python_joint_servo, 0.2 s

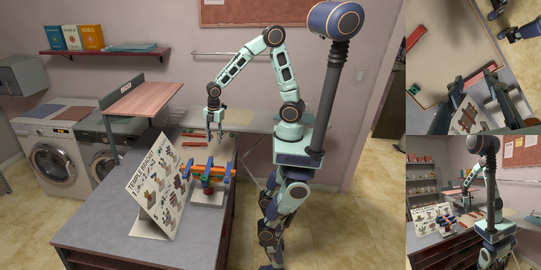R joints 16 17 31 122 -12 44 -53, 413 74 174, 1 1 -100, -97 26 0, 46. Torso joints 430. Base. Camera 182 1160 844, 22 -84 -50, -97 -24 -3
arm.servo_j([0.287, 0.289, 0.533, 2.131, -0.203, 0.764, -0.931])
arm.gripper.move(0.046)
torso.move(0.430)
base.move(0.000, 0.000, 0.000)

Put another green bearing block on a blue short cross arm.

arm.servo_j([0.399, 0.321, 0.480, 2.155, -0.229, 0.705, -0.992])
torso.move(0.431)
